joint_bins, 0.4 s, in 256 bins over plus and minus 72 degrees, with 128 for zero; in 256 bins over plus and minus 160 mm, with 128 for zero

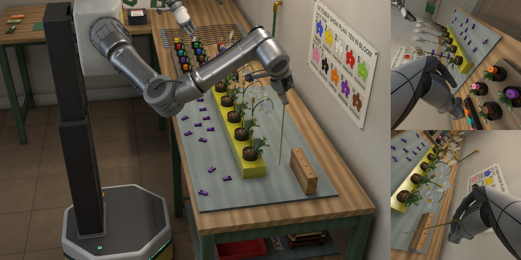R joints 36 74 0 80 101 -92 -72, 621 -584 376, 34 -10 -94, 26 97 -1, 0, tips 18 40 122, 20 62 124, 7 48 68, -11 46 60. L joints 22 109 -47 139 104 -15 -67, 462 376 221, 50 4 -87, -8 100 0, 13, tips 16 -30 123, 18 -71 124, 7 -47 80, -11 -44 71. Torso joints 812. Base. Camera 133 -1901 1163, 12 83 -54, 99 -16 -2

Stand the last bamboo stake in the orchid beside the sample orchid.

89 135 155 171 137 142 151 0 128 128 128 128 128 128 128 128 128 128 128 128 128 127 128 128 127 128 129 31 128 128 128 128 128 128 128 128 128 128 128 128 128 128 128 128
